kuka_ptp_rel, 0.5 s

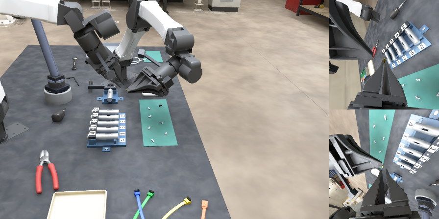R joints 45 -1 101 53 73 -107, 332 -17 172, 10 52 -85, -38 -77 -51, 11. L joints 24 38 68 78 32 3, 349 15 144, -38 -76 -52, 11 52 -84, 5. Camera 926 -707 588, -46 74 -49, 84 55 5

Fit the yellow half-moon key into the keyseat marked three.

R: PTP_REL {A1 -0.05, A2 0.23, A3 0.66, A4 -0.75, A5 -0.10, A6 -0.12}
L: GRIP(0.0)
